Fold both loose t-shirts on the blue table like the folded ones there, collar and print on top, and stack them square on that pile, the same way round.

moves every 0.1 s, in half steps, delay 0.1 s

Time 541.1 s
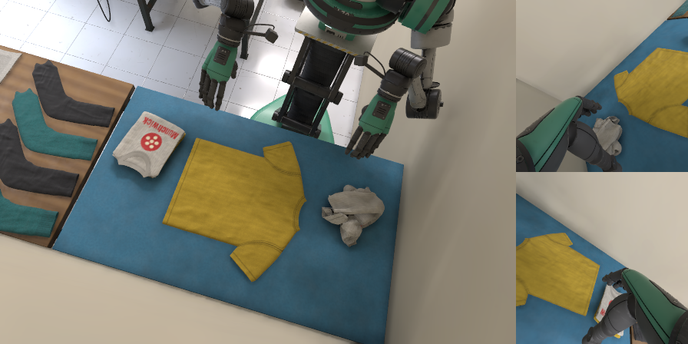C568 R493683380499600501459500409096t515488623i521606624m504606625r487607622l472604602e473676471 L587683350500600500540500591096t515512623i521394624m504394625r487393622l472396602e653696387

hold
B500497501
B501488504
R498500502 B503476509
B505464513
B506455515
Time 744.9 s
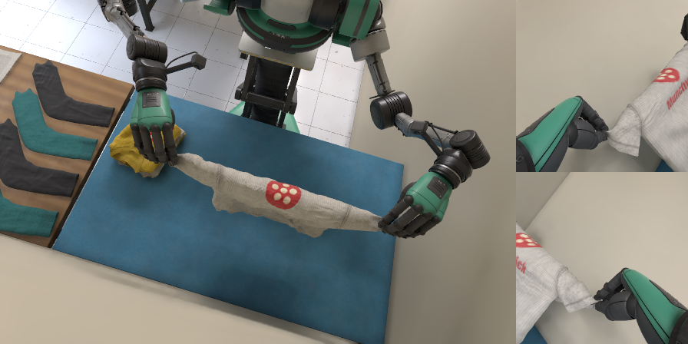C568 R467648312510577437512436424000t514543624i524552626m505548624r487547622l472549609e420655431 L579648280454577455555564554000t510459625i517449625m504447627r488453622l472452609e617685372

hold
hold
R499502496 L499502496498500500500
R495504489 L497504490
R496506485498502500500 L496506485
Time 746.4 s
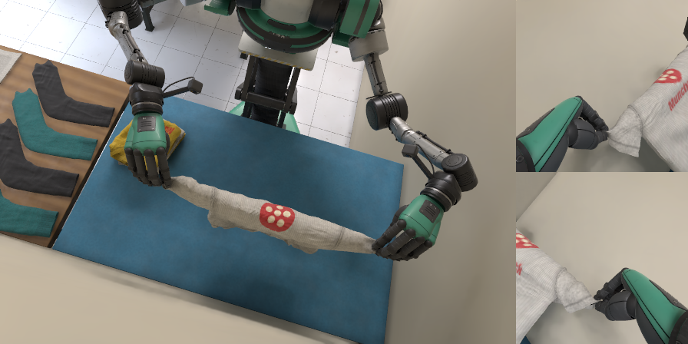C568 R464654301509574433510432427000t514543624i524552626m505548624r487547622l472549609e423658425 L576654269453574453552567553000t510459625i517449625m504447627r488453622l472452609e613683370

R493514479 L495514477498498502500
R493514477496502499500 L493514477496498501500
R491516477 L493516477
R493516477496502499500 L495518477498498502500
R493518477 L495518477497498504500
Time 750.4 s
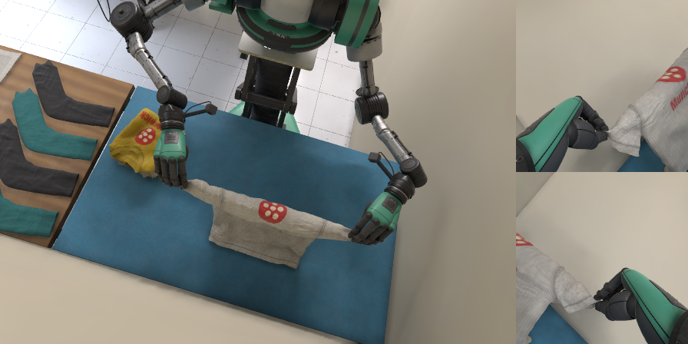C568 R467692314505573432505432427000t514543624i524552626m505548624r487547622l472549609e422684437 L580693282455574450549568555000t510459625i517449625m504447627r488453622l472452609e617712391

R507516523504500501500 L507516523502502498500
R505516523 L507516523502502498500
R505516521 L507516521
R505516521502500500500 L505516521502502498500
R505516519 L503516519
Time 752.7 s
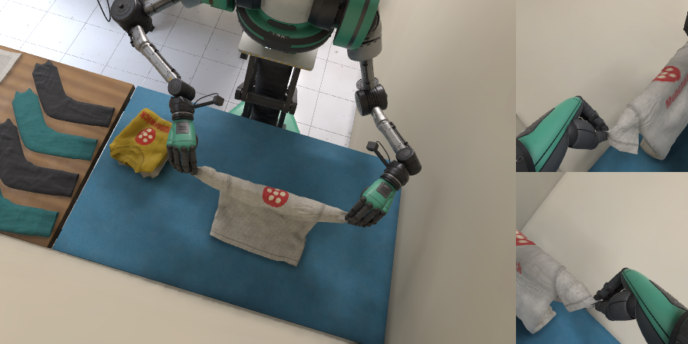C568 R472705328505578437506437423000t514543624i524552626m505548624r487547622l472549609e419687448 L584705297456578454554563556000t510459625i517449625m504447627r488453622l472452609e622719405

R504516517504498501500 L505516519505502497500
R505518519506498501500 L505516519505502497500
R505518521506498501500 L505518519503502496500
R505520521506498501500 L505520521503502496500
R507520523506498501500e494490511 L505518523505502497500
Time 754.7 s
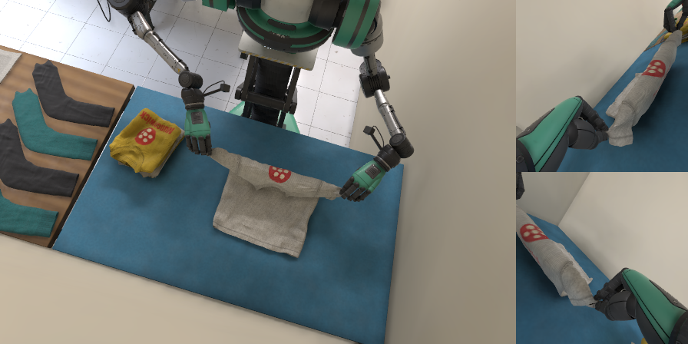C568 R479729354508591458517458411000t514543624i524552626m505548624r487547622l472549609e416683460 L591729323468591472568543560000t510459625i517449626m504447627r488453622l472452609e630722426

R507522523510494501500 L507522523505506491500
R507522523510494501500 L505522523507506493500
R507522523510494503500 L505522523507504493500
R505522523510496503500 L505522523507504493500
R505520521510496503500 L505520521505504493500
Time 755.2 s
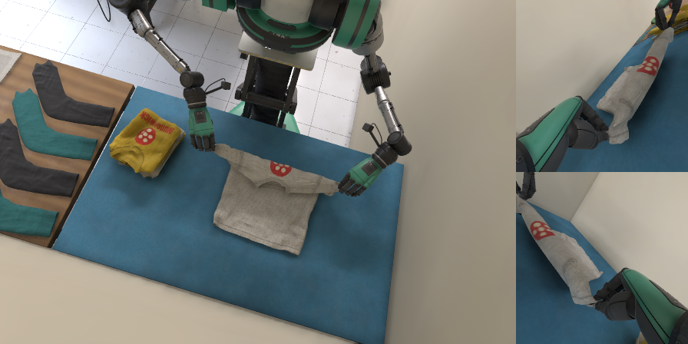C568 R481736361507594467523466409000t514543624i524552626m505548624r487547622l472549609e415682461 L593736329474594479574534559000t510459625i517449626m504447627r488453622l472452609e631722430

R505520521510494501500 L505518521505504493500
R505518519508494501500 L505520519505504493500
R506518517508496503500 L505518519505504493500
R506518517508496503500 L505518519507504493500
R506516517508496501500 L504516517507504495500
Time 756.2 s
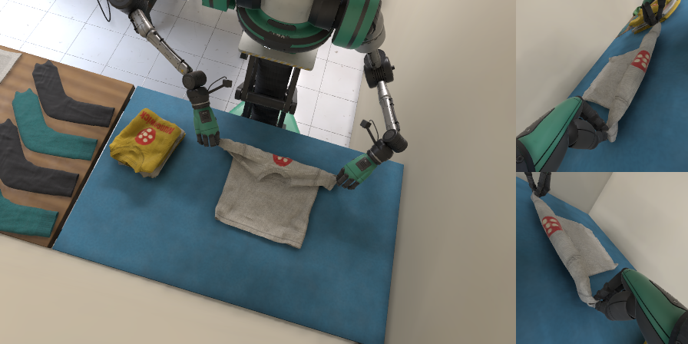C568 R484746371506598482532481407000t514543624i524552626m505548624r487547622l472549609e415682462 L596746339484598489580519556000t510459625i517449626m504446627r488453622l472452609e634720436

R503508508504498501500 L503508508503502496500
R501504504502498500500
hold
L500500502
hold
hold
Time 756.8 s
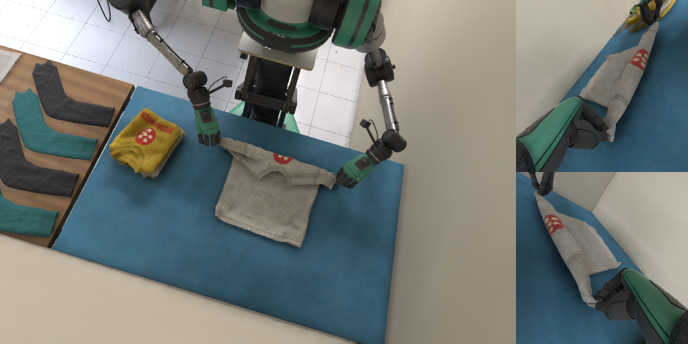C568 R484747372506598484533483407000t514543624i524553626m505548624r487547622l472549609e415682461 L596747341486598490581517556000t510459625i517449626m504446627r488453622l472452609e635720437

R498500502t505528487 L504500499t508469486i502516493m501512494l500499500
R494500503t503517492i497489495m500502500r500506501l499506501 L506500497t507480492i503509496m501505496r499494501l498494501
R492500503502500500500t502495498i498505499m499513501r500513501l498515501 L506498497500500498500t505502498i502491500m500492498r499482502l498484501
R492498503t501480500i498515500m499524503r500522500l499522500 L506498499t503518500i499482501m500483499r500481500l500478500
Rt502476501i498518500m500519502l500516500 L506500499t503522500i499480500m500483499r500480500
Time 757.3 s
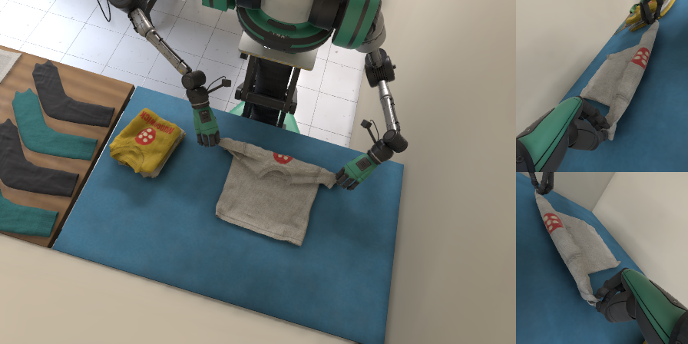C568 R483747372506599484532483407006t514538623i522559626m504561625r487560623l471563610e415681462 L598747340486599490581517556007t514462624i521441626m504439626r487439623l470437610e635720436

R496500501t501481501i498516499m500511500r500510499 L506500499i499486499r501490499
R494500501502500500500t500493500i499507499r500505499l502505499 L506500499502500498500t500507500i500494499m500496499r500494499l501495499
R494500501t500499500i500501499 L504500499i500499500
R496500501m500501500 L502500498
R498500502t500501500 L502498498t500499500
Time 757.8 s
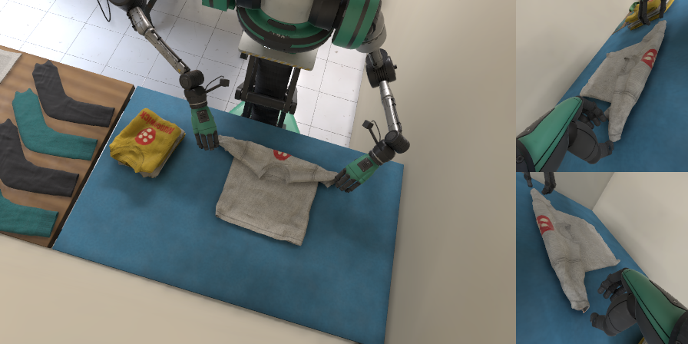C568 R481747373505599485533484407036t515521624i521572625m504571625r487572621l473573609e415680463 L599747340487599492581515556036t515479624i521428625m504428625r487428622l472426609e636719435

R498498502502500500500 L504498499
L504498501500500498500
R498500500 L502500500
R498500500500500502500
R498500500502500502500
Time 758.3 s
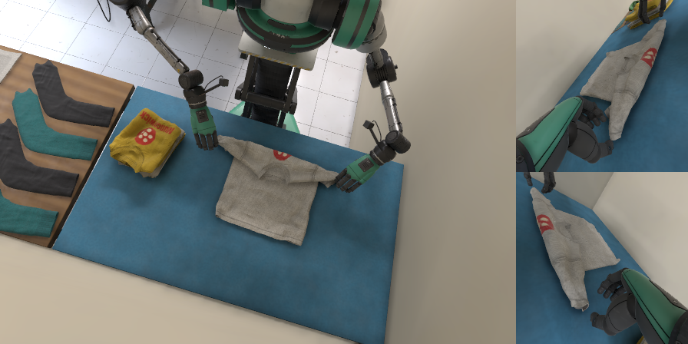C568 R481747373505599486532485407035t515522624i521572625m504572625r487572621l473574609e415680463 L600747340488599492582515556035t515478624i521428626m504428625r487427622l472426609e636719435

R500498500 L500498500500500498500
R500496500502502500500 L500496498502498498500
R500492500502504500500 L498492498502494498500
R502486498502506500500 L498486500502492498500
R503482496502506500500 L496482499500492498500
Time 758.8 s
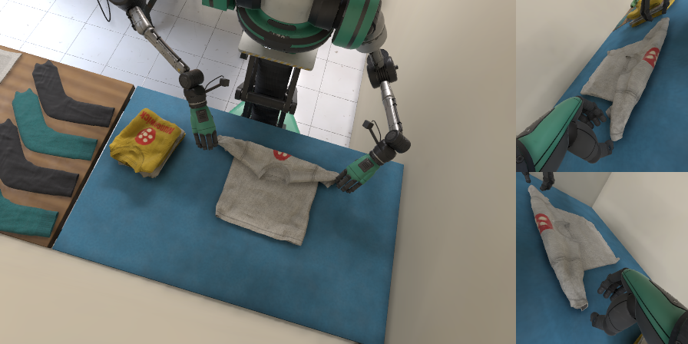C568 R480745373504599488530487405035t515522624i521572625m504572625r487572621l473574609e415680462 L600745339490599493580513559035t515478624i521428626m504428625r487427622l472426609e637719435

R503476496502506500500 L496476499500492498500
R503472496502504500500 L494472497502492498500
R503470496502504500500e499490490 L494470497502492498500
R503468494502506500500e500490488 L494468497502492498500
R503468494504506503500 L494466497500494498500
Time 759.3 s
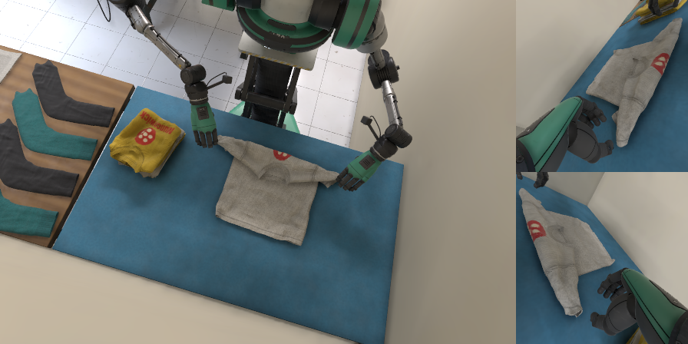C568 R481738372503599489525489404035t515522624i521572625m504572625r487572621l473574609e414678460 L598738339492599493575510565035t515478624i521428626m504428625r487427622l472426609e638718433

R505466495 L492466497500494498500
R505468495502504500500 L492468497502492498500
R505470493502506500500 L493470495502492498500
R507472491504508501500 L493472495502490498500
R510474489504510501500 L491474495502488498500
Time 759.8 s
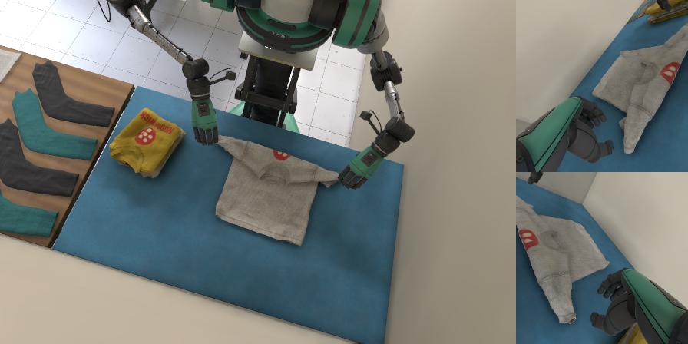C568 R482730370502600492521491403035t515522624i521572625m504572625r487572621l473574609e415678458 L597730338494600494571508570035t515478624i521428626m504428625r487427622l472426609e639716430

R512474490504510501500 L489474494502488498500
R512472488504510501500 L487474494504490499500
R516472484504510501500 L485472494504490499500
R519474482504510501500 L485472494503488496500
R521472483504510501500 L483472492503488496500e496498471
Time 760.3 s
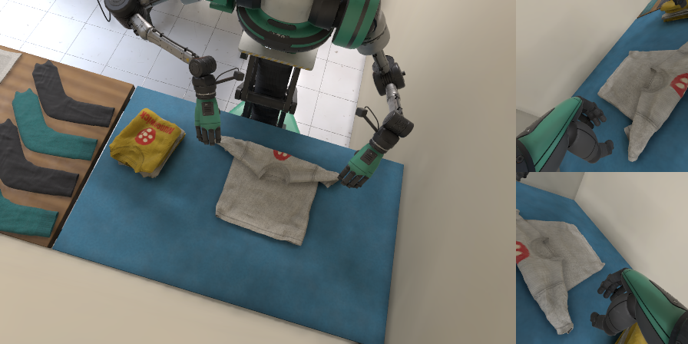C568 R486723366501600496510496401035t515522624i521572625m504572625r487572621l473574609e417681447 L593723336497600497562504578035t515478624i521428626m504428625r487427622l472426609e640714423

R521472481504510501500 L481472491502488498500
R523472479504510501500 L481472491502488498500
R525472479504510501500 L481472491502490498500
R527472478504510501500 L479472491504490499500
R525474479504508501500 L481474491504488499500
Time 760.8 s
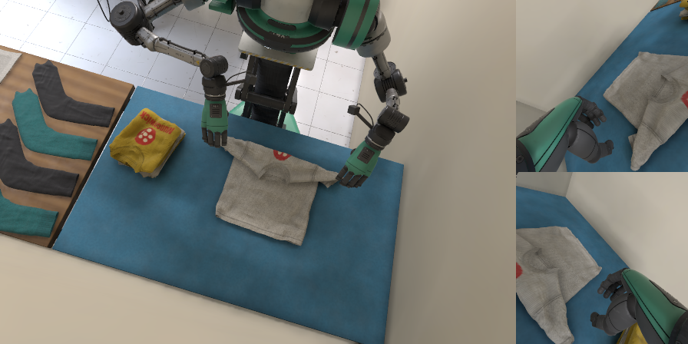C568 R493715360500600499501499400035t515522624i521572625m504572625r487572621l473574609e423684433 L588715334499600499554501584035t515478624i521428626m504428625r487427622l472426609e638712414

R516482488 L489484494
R505494497500502500500
hold
hold
R505502497t500498500i500502500m500502500r500503500l500503500 L494502499500500498500t500503500i500498500m500498500r500498500l500497500
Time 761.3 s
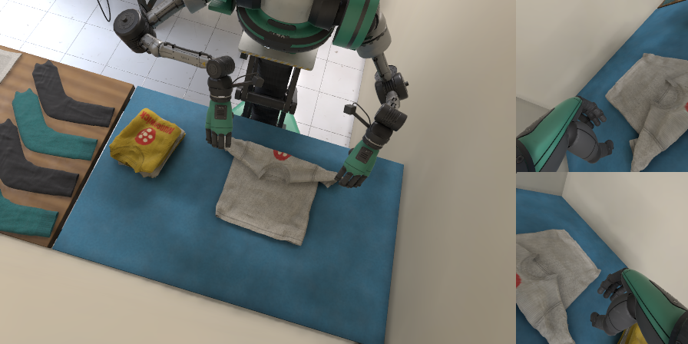C568 R495713359500600500498500400035t515522624i521572625m504572625r487572621l473574609e425684430 L586713333500600500551500586035t515478624i521428626m504428625r487427622l472426609e638711411

R511506493502500500500 L486506500502498498500
R513510492504502501500t500498500m500502500e511498481 L482508499504498499500
R515510492506502501500 L480508501504498499500
R515510492506502499500 L480510501504498499500
R517512492506502499500 L477512503505498497500
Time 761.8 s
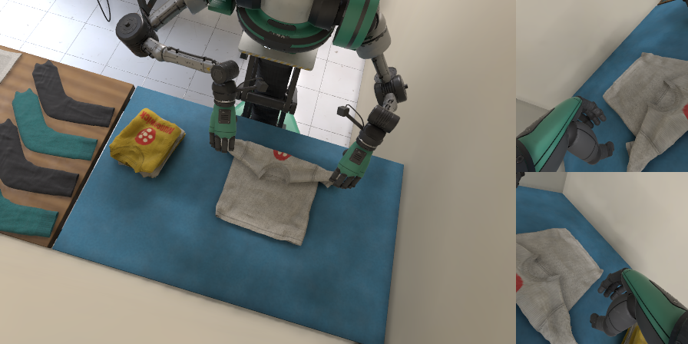C568 R498715357500600504497504400039t515520624i521574625m504574625r487575621l473577609e427684426 L582715333501600503550497587040t515481624i521426626m504426625r487425622l472423609e637711409

R517514492506504499500 L477514503505498497500
R519514491506504499500 L475516503506496497500
R519516491506502501500 L475516503506496497500
R519518493506502501500 L475516503506498497500
R519520493508504499500 L475518503506498497500
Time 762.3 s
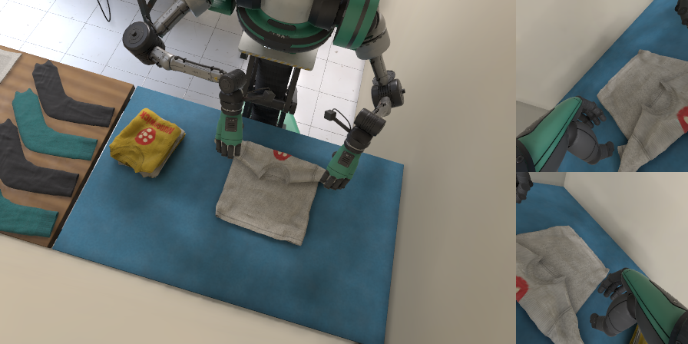C568 R503719355501600510495510401039t515520624i521574625m504574625r487575621l473577609e432686421 L576719334505600509547490588040t515481624i521426626m504426625r487425622l472423609e634712405

R519522493508504499500 L475520503506496497500
R518522490508504499500 L478522501506496497500
R517524492508504499500 L479524503506496497500
R515524494508504499500 L481524503506496497500
R513524494508504499500 L482524501506496497500
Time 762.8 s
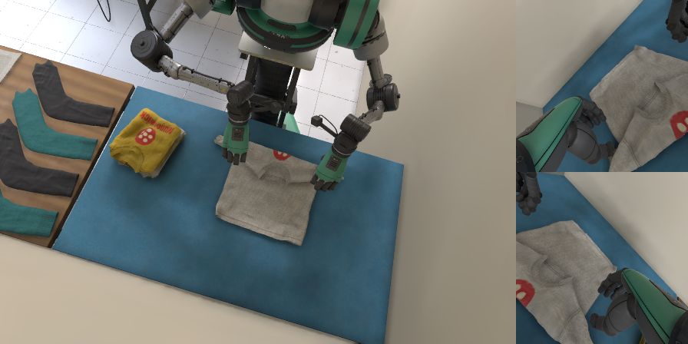C568 R508726353502598518491518402039t515520624i521574625m504574625r487575621l473577609e438689416 L570725335507599515544483588040t515481624i521426626m504426625r487425622l472423609e630713402

R513526494508504499500 L482524501506498497500
R513528496508504499500 L486526502508496497500
R511526495508502499500 L490526503508496497500
R508526497508502499500 L490526503506496497500
R506526497506502499500 L492526501506498497500
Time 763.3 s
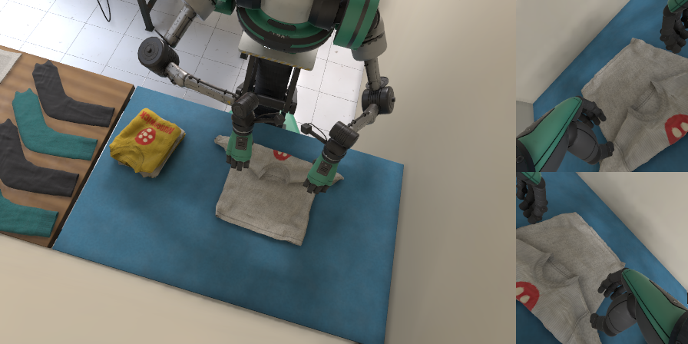C568 R511734352503596526488526404039t515520624i521574625m504574625r487575621l473577609e444692413 L566733336510597523540475588040t515481624i521426626m504426625r487425622l472423609e625715400

R504526499506502499500 L494526499506498497500
R504526499506502499500 L496526501506498497500
R504528501506500499500 L498526502506500497500
R504528501506500501500 L498528502505500497500
R502526500504500501500 L498526502505500497500
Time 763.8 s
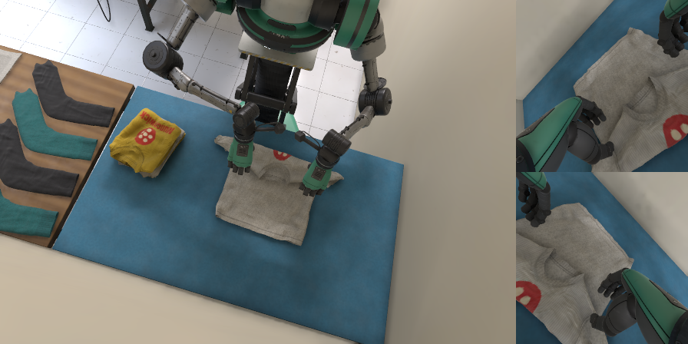C568 R512740352504595531488532406039t515520624i521574625m504574625r487575621l473577609e446694413 L565739336513595529538469587040t515481624i521426626m504426625r487425622l472423609e623716400

R504524501504500499500 L497526504504500499500
R502524500504500499500 L497524504504500499500
R502522502504500499500e504502499 L500522502504500499500
R502520502504500499500e502500498 L500520502504500499500
R502518500 L500518502504500499500
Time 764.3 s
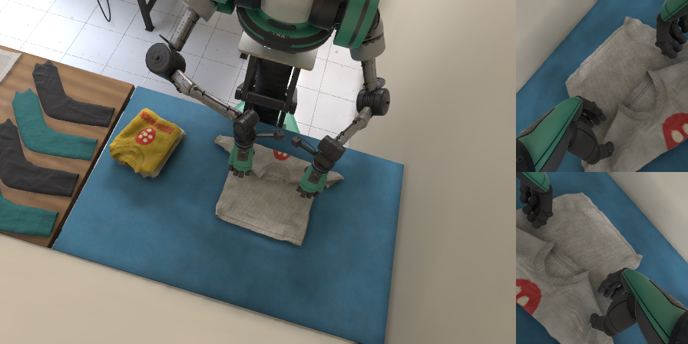C568 R513747352505593536488536408039t515520624i521574625m504574625r487575621l473577609e447696413 L564747337514593533538464585040t515481624i521426626m504426625r487425622l472423609e622717401

R502516502502500500500 L500516502
R500508502
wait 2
R500500500
Rt500503500i500498500m500497500r500497500l500497500 L502500500t500497500i500503500m500502500r500503500l500504500
R500502502t500505500i500496500m500495500r500495500l500495500 L502502502t500495500i500506500m500504500r500505500l500506500
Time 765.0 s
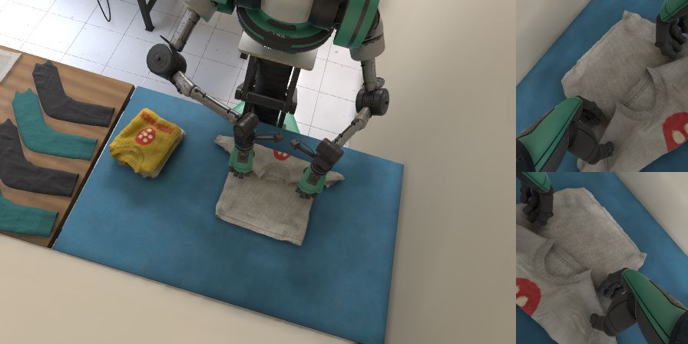C568 R513750352505593537488537408039t515520624i521574625m504574625r487575621l473577609e448697413 L564749337515593534538463585040t515481624i521426626m504426625r487425622l472423609e622717401

R501502506i500496500m500495500l500495500 L501502506t500495500m500504500r500505500l500506500
R501502508t500504500i500496500m500495500r500495500l500495500 L501502508t500496500i500506500m500504500r500505500l501506500
R501502508t500503500i500496500m500495500r500495500l500495500 L503502508t500496500i500506500m500504500r500505500l501506500
R503502508t500503500i500496500m500495500r500495500l500495500 L503502506t500496500i500506500m500504500r500505500l500505500
R503502506t500503500i500496500m500495500r500495500l500495500 L503502506t500496500i500506500m500504500r500505500l500504500
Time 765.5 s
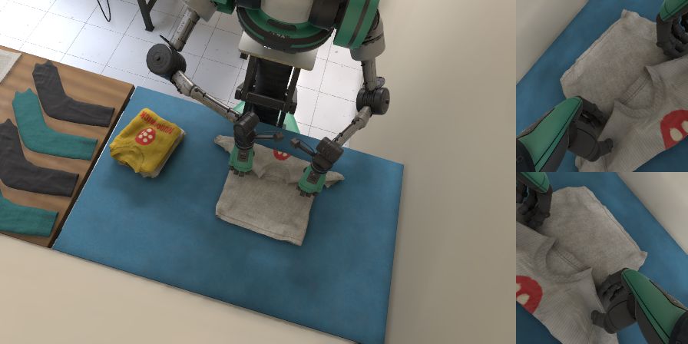C568 R513750354505593537488537408027t515525624i521568625m504567625r487568621l473569609e447697413 L565749339515593534538463585027t515475624i521434626m504432625r487433622l473432609e623717402

R503502506t500504500i500496500m500495500r500495500l500495500 L503502506t500496500i500506500m500504500r500505500l500504500
R503502508t500504500i500496500m500495500r500495500l500495500 L501500508t500496500i500506500m500504500r500505500l500504500
R501502508t500504500i500496500m500495500r500495500l500495500 L501500508t500496500i500506499m500504500r500505500l500504500
R501500508t500504500i500496500m500495500r500495500l500495500 L501502508t500496500i500506499m500504500r500505500l500504500
R501500506t500504500i500495500m500495500r500495500l500495500 L503502506t500496500i500506500m500504500r500505500l500504500
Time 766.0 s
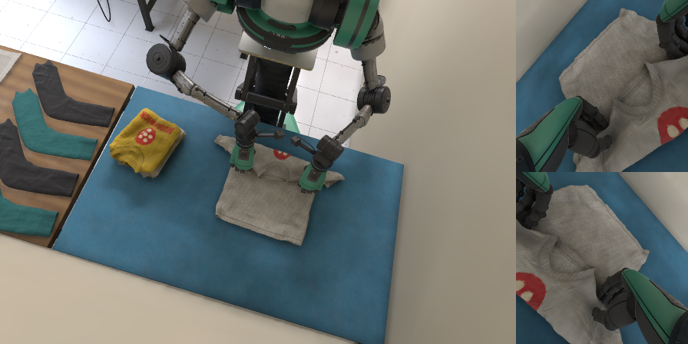C568 R514751356505593537488537408015t515531624i521562625m504559625r487560621l472561609e447698414 L565750340515593534537463585013t515469624i521444626m504438625r487441622l472438609e624718404

R503502506t500504500i500495500m500495500r500495500l500495500 L503502506t500495500m500504500r500505500l500504500
R503502508t500504500i500495500m500495500r500495500l500495500 L501502506t500495500i500505499m500504500r500506500l500504500
R501500508t499504500i500495500m500494500r500495500l500495500 L501500508t500495500i500505498m500504500r500506500l500505500
R501500506t499504500i500495500m500494500r500495500l500495500 L503500508t500495500m500505500r500506500l500505500
R501502506t500505500i500494500m500495500r500495500l500495500 L503502508t500493499i500504499m500505500l500505500
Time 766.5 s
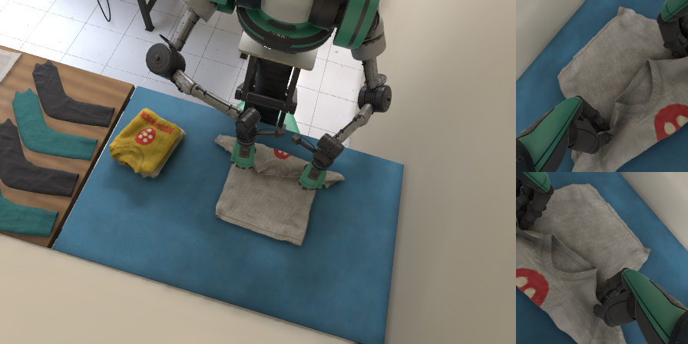C568 R514751358505593537488537408002t515537624i521555626m504551626r487552622l472554609e447698415 L566751342515593534537463585002t515464625i521449625m504444625r487449622l472445609e625718405

Rt500505500i500494499 Lt500492499m500505500l501504500
Rt500507500i500494499 Lt500494499i500503499m500505500
Ri499497499 Lt500497499i499501499m500505500
Rt501511497i499494498m501496498 Lt500489497i499506498m500502499l500501500
Rt502518493i499490496m501494496 Lt501481494i499510497m501503498
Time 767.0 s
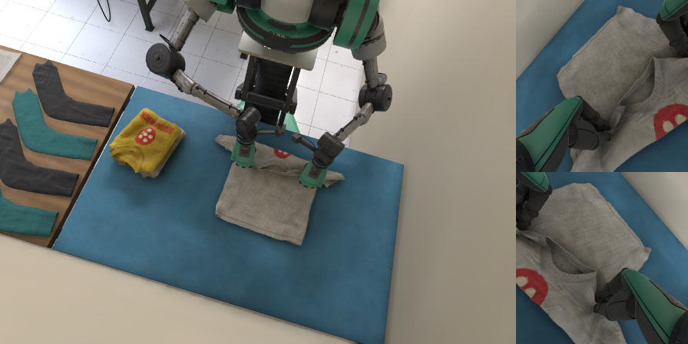C568 R514752358505593537488537408000t514538626i521551626m503549627r487547622l472549609e446699415 L566751343515593534537463585000t515464626i521450626m504451626r487453622l473451609e626718406

Rt502522491i499488495m501493496 Lt502476491i499512495m501503497
Rt502522491
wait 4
R500502502 L500502500
Re504488503 Le497490506
Re507480507 L500502500502500498500e495480507
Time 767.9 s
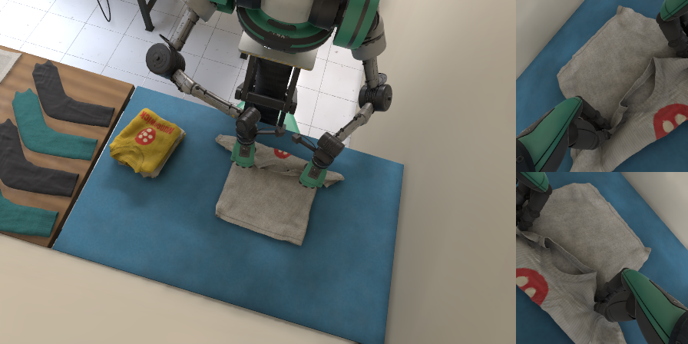C568 R514752358505593537488537408000t515539625i522551626m504548626r487547622l472549609e446699415 L566751343515593534537463585000t516460625i523449626m504450625r487453622l472451609e626718406

R502500500e509474507 Le495470509
R502504502502500500500e511474510 L500502502500500500500e496470514
Re511470510 Le498466516
Re510468512 Le498464514
R500502500e510470512 Le496464512
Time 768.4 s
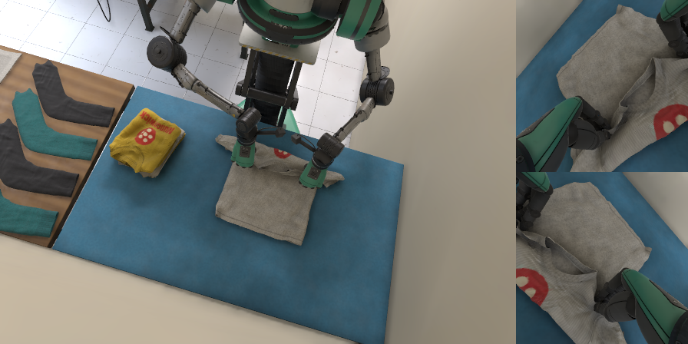C568 R515752358505593538488538408000t515539625i522551626m504548626r487547622l472549609e449690418 L566751343515593535537462585000t516460625i523449626m504450625r487453622l472451609e624709409

R500500500e511472510 L502500500e496468512
R500500500e509476507 Le497474510
Re505482505 L500500502e497480508
R500498500 L500498500e497486504
hold
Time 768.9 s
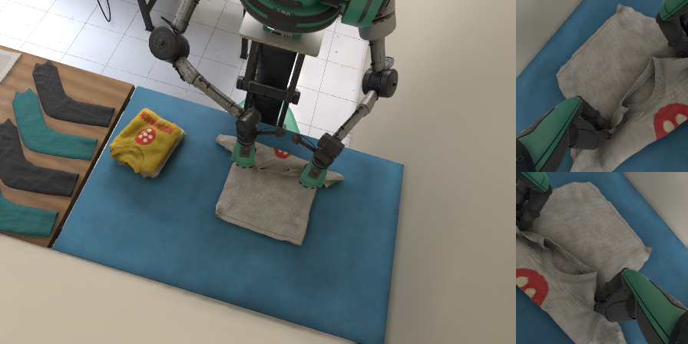C568 R514752358505593538488538408000t515539625i522551626m504548626r487547622l472549609e451685419 L566751343515593535538462585000t516460625i523449626m504450625r487453622l472451609e623703411

hold
hold
R500498500 L500498500
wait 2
R500494500498502500500 L500494500
R500490502 L500488502498500502500
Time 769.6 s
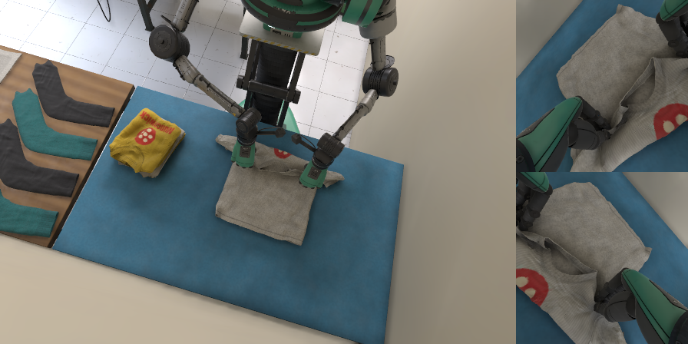C568 R514752358505593537488538408000t515539625i522551626m504548626r487547622l472549609e452684419 L566751343515593535538462585000t516460625i523449626m504450625r487453622l472451609e623702411

R500486502496500499500 L500486502496500501500
R501484504 L499486504496500501500
R501484506496500501500 L501484506
R501484506496500501500 L503482506496500501500
R503482508496500501500 L503482508
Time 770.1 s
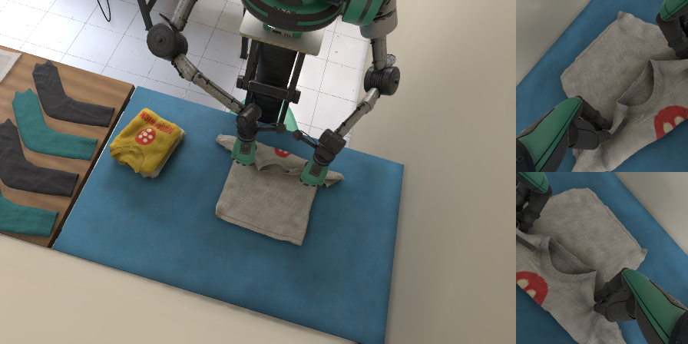C568 R515749359505594534487535407000t515539625i522551626m504548626r487547622l472549609e450684420 L566748344514594532538465586000t516460625i523449626m504450625r487453622l472451609e625702412

R503480510496500501500 L503482510496500501500
R502480514496500499500 L504480515496500501500
R504482517496500499500 L504480517495500503500
R505482519496500501500 L503480519495500503500
R505482523494500501500 L505482521496500501500
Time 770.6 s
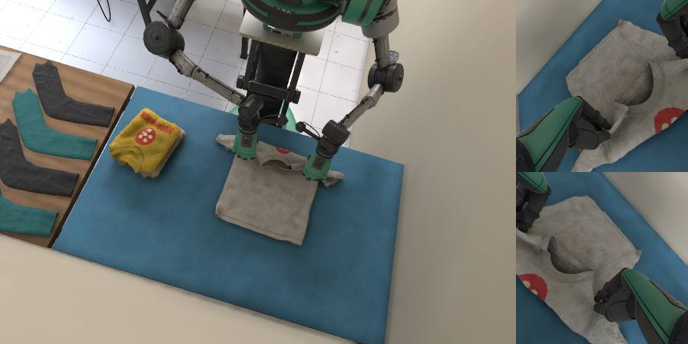C568 R516743362504595530487530406000t515539625i522551626m504548626r487547622l472549609e447683422 L567742347512595528539470587000t516460625i523449626m504450625r487453622l472451609e630701416

R507484525494500501500 L507484525496500501500
R506486527494500501500 L508486527496500501500
R508486529496500501500 L508486529494500503500
R508486529496500501500 L508488531494500503500
R508490531494500501500 L510490532496500501500
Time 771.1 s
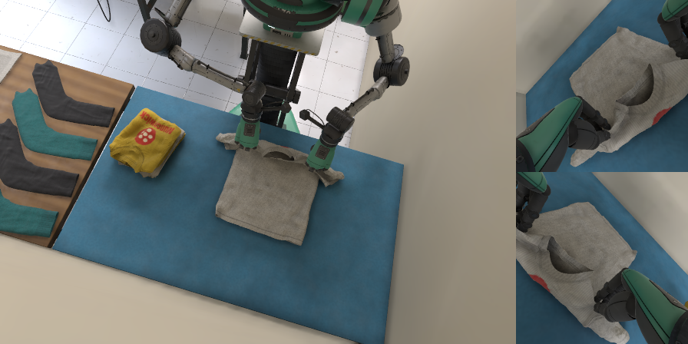C568 R517740369503597525487525404000t515539625i522550626m504548626r487547622l472549609e445683424 L569739353510597523539475589000t516460625i523449626m504450625r487453622l472451609e634700422

R510494532494500501500 L510492532496500501500
R509496534494500501500 L507496533496500501500
R509498534494500499500e493502507 L507500533494500503500
R508500531494500499500 L507502533494500503500
R508504529494500501500 L510504532496500501500
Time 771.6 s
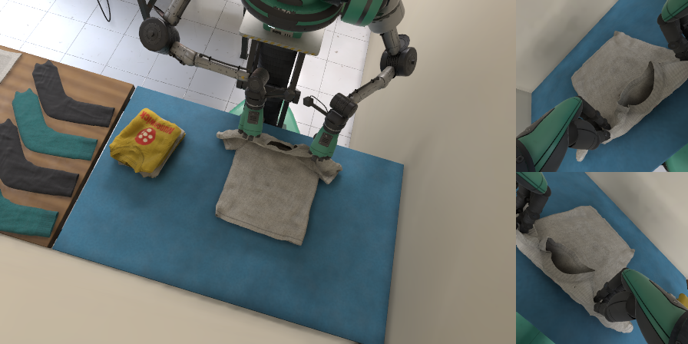C568 R520738378503598519487519403000t515539625i522550626m504548626r487547622l472549609e443685427 L572737363508598517539481590000t516460625i523449626m504450625r487453622l472451609e642697433

R508506529496500501500 L508506529496500501500
R506508527496500501500 L508508527496500501500
R507512525494500501500 L507510525495500503500
R507512523494500501500 L505512523494500503500
R505514521496500501500 L505514521494500501500
